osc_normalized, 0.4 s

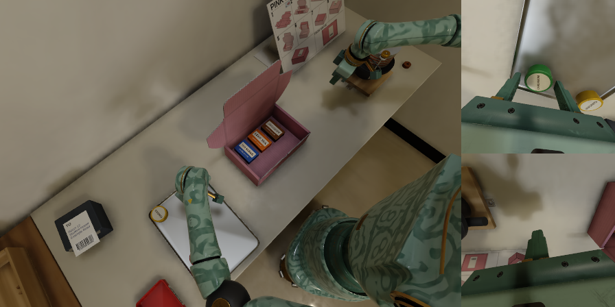R 483 -364 133, 16 -2 -99, -4 100 -2, 0. L 635 244 32, 21 0 -98, 2 100 0, 68. Base. Camera 394 303 827, 27 -28 -92, -77 -63 -3

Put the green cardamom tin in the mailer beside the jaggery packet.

[0.000, 0.000, 0.000, 0.000, 0.000, 0.000, 1.00, -0.005, -0.001, -0.059, 0.000, 0.000, 0.000, -0.24, 0.000, 0.000, 0.000]
